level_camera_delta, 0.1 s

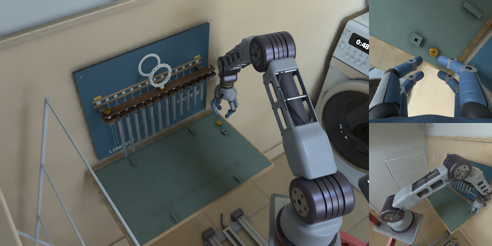R 165 1092 1150, -2 100 -1, -90 -1 44, 30, tips 18 -23 147, 18 23 147, -18 23 147, -18 -23 147. Base. Camera 1165, -1 71 70, 100 1 0

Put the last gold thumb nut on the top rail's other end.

R490528508500500500501t500499499i500500500m500501500r500500500 B500500500
